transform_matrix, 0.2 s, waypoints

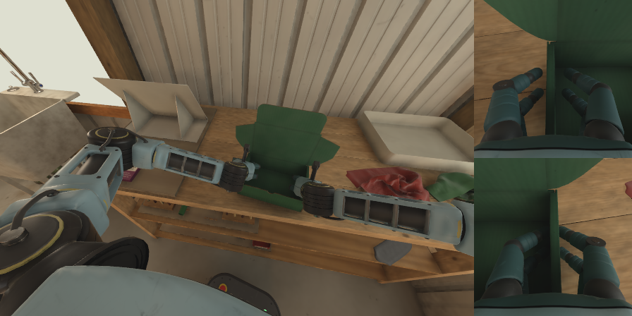R 522 -80 886, 70 2 -72, 5 -100 3, 5, tips 19 -10 130, 19 12 130, -19 13 128, -19 -13 128. L 510 146 897, 73 6 -68, 5 -100 -3, 30, tips 19 23 131, 19 -23 131, -19 -23 131, -19 23 131. Base. Head 22 48. Camera 123 31 1396, 62 25 -74, 38 -93 0
right matrix: 0.717 0.050 0.696 0.522 0.054 -0.998 0.016 -0.080 0.695 0.026 -0.718 0.886; gripper: 0.005; thumb: 0.019 -0.010 0.130; index: 0.019 0.012 0.130; middle: -0.019 0.013 0.128; ring: -0.019 -0.013 0.128
left matrix: 0.684 0.054 0.727 0.510 0.013 -0.998 0.062 0.146 0.729 -0.033 -0.683 0.897; gripper: 0.030; thumb: 0.019 0.023 0.131; index: 0.019 -0.023 0.131; middle: -0.019 -0.023 0.131; ring: -0.019 0.023 0.131
base: 0.000 0.000 0.000
head: 0.385 0.837

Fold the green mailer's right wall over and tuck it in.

right matrix: 0.678 0.050 0.733 0.523 0.056 -0.998 0.017 -0.082 0.733 0.029 -0.680 0.884; gripper: 0.000; thumb: 0.019 -0.004 0.127; index: 0.019 0.002 0.125; middle: -0.019 0.006 0.126; ring: -0.019 -0.006 0.125
left matrix: 0.734 0.079 0.675 0.497 0.059 -0.997 0.054 0.147 0.677 0.000 -0.736 0.942; gripper: 0.032; ring: -0.019 0.024 0.131
head: 0.383 0.837
